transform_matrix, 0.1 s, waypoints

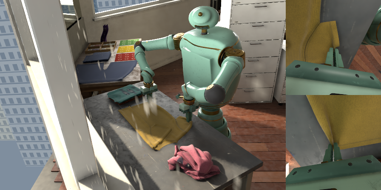R 364 -220 815, 0 0 -100, 100 -1 0, 6. L 286 124 815, 0 0 -100, -100 1 0, 5. Base. Camera 1072 1137 1676, -39 -80 -47, -88 47 -8
right matrix: 0.007 1.000 0.003 0.364 1.000 -0.007 0.004 -0.220 0.004 0.003 -1.000 0.815; gripper: 0.006
left matrix: -0.008 -1.000 -0.001 0.286 -1.000 0.008 0.003 0.124 -0.003 0.001 -1.000 0.815; gripper: 0.005
base: 0.000 0.000 0.000

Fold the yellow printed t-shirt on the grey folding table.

right matrix: -0.001 1.000 -0.002 0.364 1.000 0.001 0.009 -0.221 0.009 -0.002 -1.000 0.814; gripper: 0.001
left matrix: -0.006 -1.000 -0.003 0.286 -1.000 0.006 0.009 0.124 -0.009 0.003 -1.000 0.814; gripper: 0.000
